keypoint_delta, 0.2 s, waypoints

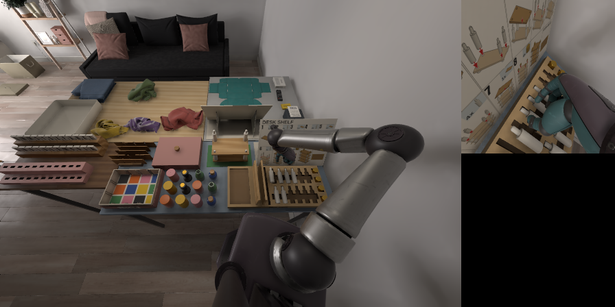R 282 742 424, -12 99 -5, 99 13 8, 15, tips 15 26 124, 15 68 125, 6 43 72, -10 41 64, -22 40 57. Camera 868, 0 84 53, 100 0 0

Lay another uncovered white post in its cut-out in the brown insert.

R458484500497497550487497553t500501500i500500500m500501502r500500502l500500502
